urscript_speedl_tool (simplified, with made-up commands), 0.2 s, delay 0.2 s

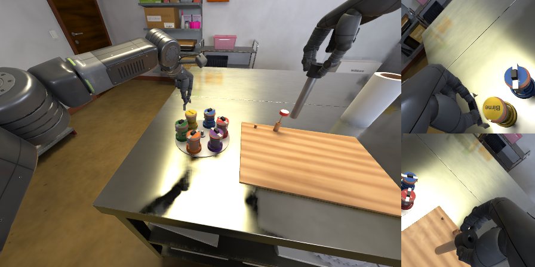R 265 94 343, -1 100 0, -8 0 100, 23, tips 14 28 124, 24 64 125, 6 67 126, -10 43 56, -22 42 51. L -55 262 528, -1 100 3, -30 3 -95, 5, tips 15 -32 124, 16 -60 125, 7 -45 63, -10 -43 55, -22 -42 51. Base. Head 0 30. Camera 414, 0 65 76, 100 0 0

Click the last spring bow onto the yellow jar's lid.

right: speedl(in_tool([0.153, 0.110, 0.088, 0.04, 0.00, -0.30]), a=5)
right: rq_move(234)
right: set_thumb([0.000, 0.000, 0.000])
right: set_index([0.000, 0.000, 0.000])
right: set_middle([0.000, 0.000, 0.000])
right: set_ring([0.000, 0.000, 0.000])
right: set_little([0.000, 0.000, 0.000])
left: speedl(in_tool([0.002, 0.001, 0.007, -0.01, -0.01, 0.04]), a=5)
left: rq_move(255)
left: set_thumb([0.000, 0.000, 0.000])
left: set_index([0.000, 0.000, 0.000])
left: set_middle([0.000, 0.000, 0.000])
left: set_ring([0.000, 0.000, 0.000])
left: set_little([0.000, 0.000, 0.000])
set_base([0.000, 0.000, 0.00])
set_head([0.00, 0.00])
